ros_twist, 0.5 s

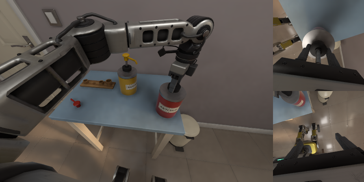R 231 -219 375, 0 0 -100, 6 -100 0, 110. L 453 -84 180, 0 0 -100, 88 -48 0, 53. Base. Camera 120 17 444, 70 15 -70, 21 -98 0

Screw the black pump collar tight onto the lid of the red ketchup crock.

right_twist: {linear: {x: 0.000, y: 0.000, z: 0.000}, angular: {x: 0.00, y: 0.00, z: 0.00}}
right_gripper: {position: 0.110}
left_twist: {linear: {x: 0.001, y: 0.000, z: -0.007}, angular: {x: 0.00, y: 0.00, z: -0.43}}
left_gripper: {position: 0.039}
cmd_vel: {linear: {x: 0.000, y: 0.000}, angular: {z: 0.000}}
